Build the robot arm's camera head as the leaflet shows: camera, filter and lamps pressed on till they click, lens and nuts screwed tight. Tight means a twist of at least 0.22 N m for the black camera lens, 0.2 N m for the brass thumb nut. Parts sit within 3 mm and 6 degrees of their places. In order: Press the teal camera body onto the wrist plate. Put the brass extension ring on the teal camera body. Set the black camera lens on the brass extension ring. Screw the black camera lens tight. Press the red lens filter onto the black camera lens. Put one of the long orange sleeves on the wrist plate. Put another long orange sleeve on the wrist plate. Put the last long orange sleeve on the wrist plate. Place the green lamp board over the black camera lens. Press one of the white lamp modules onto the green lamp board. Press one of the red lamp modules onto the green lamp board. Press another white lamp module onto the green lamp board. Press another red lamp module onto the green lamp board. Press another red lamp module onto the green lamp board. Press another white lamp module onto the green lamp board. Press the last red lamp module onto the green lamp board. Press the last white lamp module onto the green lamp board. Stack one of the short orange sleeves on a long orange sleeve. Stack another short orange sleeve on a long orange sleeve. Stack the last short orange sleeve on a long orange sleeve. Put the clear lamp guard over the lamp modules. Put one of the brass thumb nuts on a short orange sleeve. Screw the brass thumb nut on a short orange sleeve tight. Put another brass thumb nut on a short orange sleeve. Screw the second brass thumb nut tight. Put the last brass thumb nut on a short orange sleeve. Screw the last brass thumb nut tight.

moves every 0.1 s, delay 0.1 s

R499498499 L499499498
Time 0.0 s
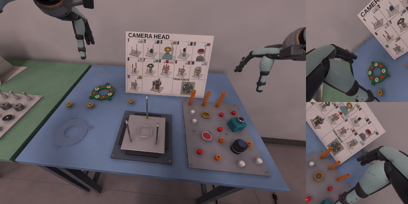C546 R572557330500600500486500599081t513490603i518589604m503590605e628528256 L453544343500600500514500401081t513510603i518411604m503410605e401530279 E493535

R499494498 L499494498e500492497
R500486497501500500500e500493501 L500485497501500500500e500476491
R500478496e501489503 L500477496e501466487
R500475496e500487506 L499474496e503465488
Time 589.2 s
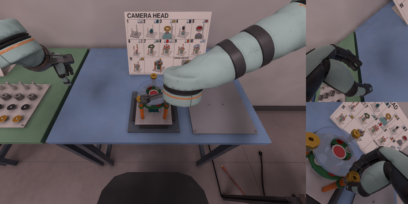C555 R513593317500600500504500600017t509522604i520551605m506553605e579516300 L430580328500600500535500406039t513487605i520435605m505435606e384511260 E500548

Rt510530487
R502499499500503500500
R502499499500508500500
R502498498500508500500
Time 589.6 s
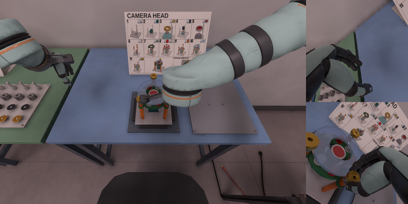C555 R513594317500600500507500600017t510522604i520551605m506553605e579516300 L430580328500600500535500406039t513487605i520435605m505435606e383511260 E500548

R501498498500504500500
Rt511530487
hold
hold
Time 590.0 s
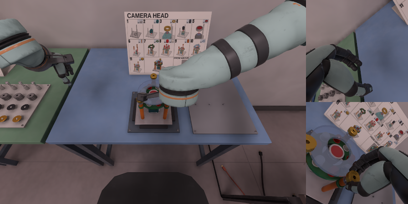C555 R513593317500600500512500599017t511523604i520552605m506553605e577516300 L430580328500600500535500406039t513487605i520435605m505435606e383511260 E500548

R501499499500506500500
R501499499500510500500
R501498499500507500500
hold
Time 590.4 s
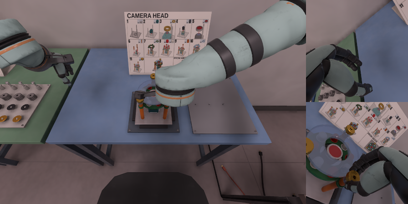C555 R513594317500600500520500598017t512523604i520552605m506553605e575516301 L430580328500600500535500406039t513487605i520435605m505435606e383511260 E500548

hold
R501499498500507501500
R501499498500513501500
R501498499500509500500
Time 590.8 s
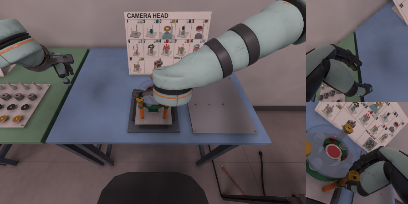C555 R513594317499600500527500596017t512523604i520552605m506553605e574516301 L430580328500600500535500406039t513487605i520435605m505435606e383511260 E500548

hold
hold
R501499498500501500500
hold
R501498498500502500500
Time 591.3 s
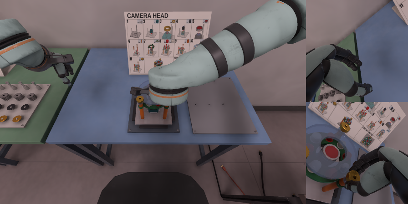C555 R513594317500600500532500595017t512523604i520552605m506553605e572516301 L430580328500600500535500406039t513487605i520435605m505435606e383511260 E500548

R501498498500506500500
R501499499500509500500
R501499498500507500500
R501498498
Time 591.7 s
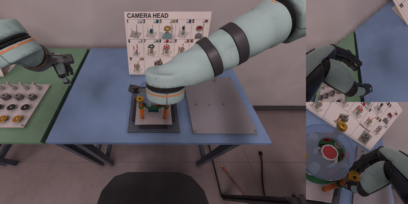C555 R513594317500600500540500592017t512523604i520551605m506553605e570516302 L430580328500600500535500406039t513487605i520435605m505435606e383511260 E500548

hold
hold
R502499499500505500500
R502499499500510500500
hold
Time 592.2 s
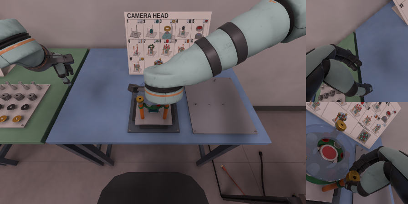C555 R513594317500600500543500590017t512522604i520551605m506553605e569516302 L430580328500600500535500406039t513487605i520435605m505435606e383511260 E500548

R502498499500503500500
hold
hold
R501499498500506500500
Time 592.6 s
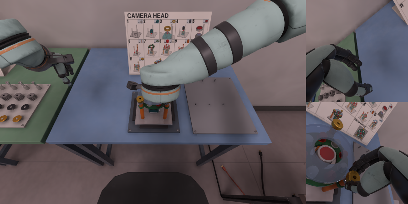C555 R514593317500600500548500588017t512522604i520551605m506553605e568516302 L430580328500600500535500406039t513487605i520435605m505435606e384511260 E500548

R501499498500510500500
hold
hold
R502498499500506500500t511530486m498484492
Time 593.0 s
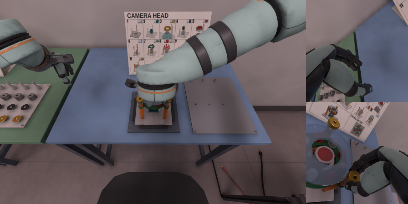C555 R513594317500600500555500583017t511523604i520551605m506554605e566516302 L430580328500600500535500406039t513487605i520435605m505435606e384511260 E500548

R502498499500510500500
R502499499501508500500
hold
hold
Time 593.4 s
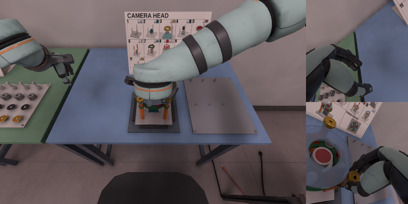C555 R514594317500600500562500578017t513523604i520551605m504553605e565516302 L430580328500600500535500406039t513487605i520435605m505435606e384511260 E500548

R502498497t498521491
Rt493509497i499489496m500488495
L499498496500500500500
Rt492508497i499488496m501489495
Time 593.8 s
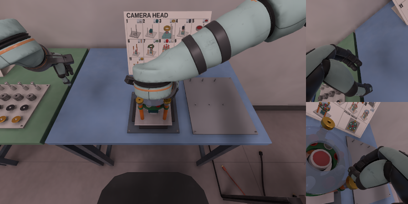C555 R513594317500600500563500577000t524544596i518545603m504547603e564516301 L430580327500600500535500406039t513487605i520435605m505435606e383511259 E500548

Rt492510495i498487495m501487494
Rt492511494i497487495
Rt492513494i497487495m498486494
R496499497i498486494 L500498498
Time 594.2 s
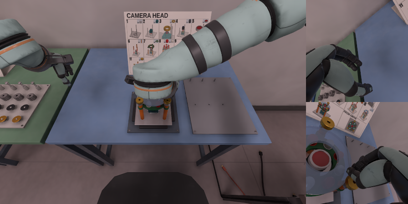C555 R514593317500600500563500577000t525543598i518544604m506547604e564516302 L430580327500600500535500406039t513487605i520435605m505435606e383511259 E500548

R493498499
R492498500t494507496i500487494m499490494
Rt490492503i501500499m500500498
Rt491474507i501512501m500513500
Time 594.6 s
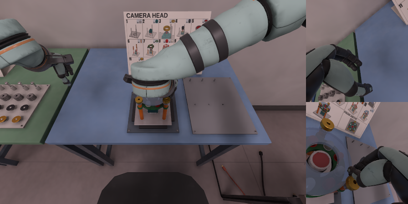C555 R512593318500600500564500577000t526545598i519544605m505547605e562516302 L430580327499600500535500406039t513487605i520435605m505435606e382511259 E500548

R495499498t489470506i500521501m500517500
Rt490472505i501515501m500515500
Rt491483501i500511500m500509500
Rt495494500m500502500
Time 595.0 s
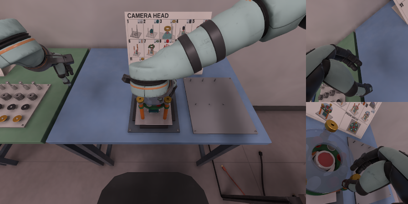C555 R512593318500600500563500577031t517518605i521560605m506563605e563516303 L430580328500600500535500406039t513487605i520435605m505435606e384511260 E500548

Rt498499500
Rt500501500
Ri500501500
R502498497
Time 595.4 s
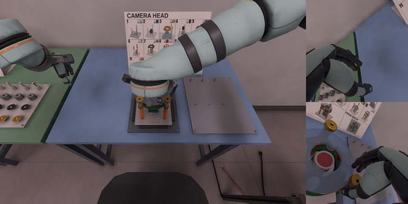C555 R512594318500600500563500577040t512512605i520564605m506565605e563516303 L430580328500600500535500406039t513487605i520435605m505435606e383511260 E500548

R505498495e506503501
R506499494
R505499497
hold
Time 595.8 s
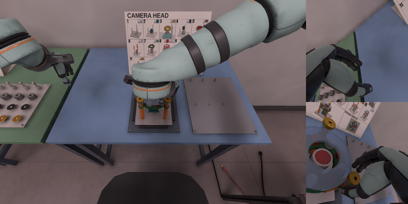C555 R513593317500600500563500578040t512513605i520565605m506565605e565517303 L430580328500600500535500406039t513487605i520435605m505435606e384511260 E500548

hold
hold
R499490499500498500500
R497483499500496500500
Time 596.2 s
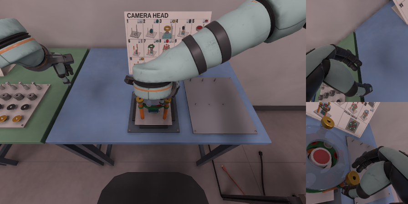C555 R514593317500600500563500577040t512513605i520565605m506565605e565517303 L430580328500600500535500406039t513487605i520435605m505435606e383511260 E500548

R493486498500490500500
R489493498500484500500
R488497499500481501500
R487497499500481501500
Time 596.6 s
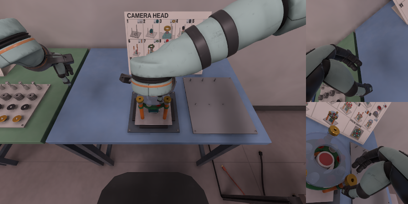C555 R510589317500600500551500586040t512513605i520565605m506565605e565513301 L430580328500600500535500406039t513487605i520435605m505435606e383511260 E500548

R487497498500481500500
R487497498500481500500
R487497499500481501500
R487497499500481501500
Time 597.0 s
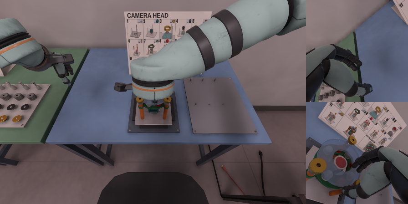C555 R504588316500600500524500597040t512513605i520565605m506565605e566513301 L430580328500600500535500406039t513487605i520435605m505435606e383511260 E500548

R487498498500481500500
R487498498500481500500
R487497498500481501500
R487497499500481501500e506509503
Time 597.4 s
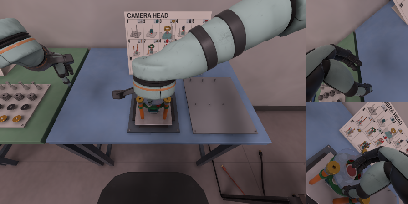C555 R498587316501600500494500600040t512513605i520565605m506565605e567514301 L430580328500600500535500406039t513487605i520435605m505435606e383511260 E500548

R487497499500481500500e506510504
R488497499500482500500e505508503 L501498499
R490497499500485501500
R493500498500489501500
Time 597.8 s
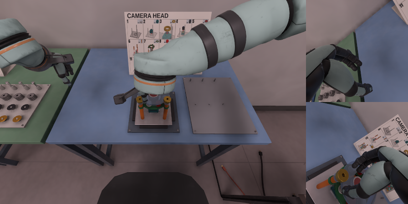C555 R491587316501600500466501594040t512513605i520565605m506565605e569517302 L430580328500600500535500406039t513487605i520435605m505435606e383511260 E500548

R497505498500494501500
R500510499
R501512499
R501512499
